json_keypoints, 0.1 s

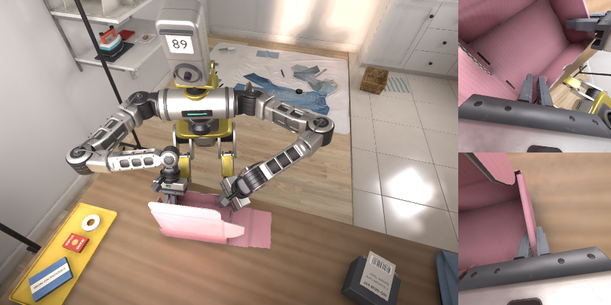R 402 -108 37, 46 -10 -88, -18 -98 2, 9. L 405 80 63, -10 -51 -85, -84 -41 34, 10. Base. Camera 834 91 850, -65 3 -76, 5 100 0
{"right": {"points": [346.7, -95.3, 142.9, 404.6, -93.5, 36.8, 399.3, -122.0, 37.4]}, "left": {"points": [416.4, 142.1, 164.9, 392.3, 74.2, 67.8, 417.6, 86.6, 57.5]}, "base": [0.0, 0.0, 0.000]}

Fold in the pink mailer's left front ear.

{"right": {"points": [347.4, -93.6, 134.1, 403.6, -99.4, 27.8, 399.8, -119.0, 28.7]}, "left": {"points": [434.6, 154.1, 196.2, 408.2, 89.7, 96.2, 440.6, 112.2, 81.9]}, "base": [-0.1, 0.0, 0.000]}
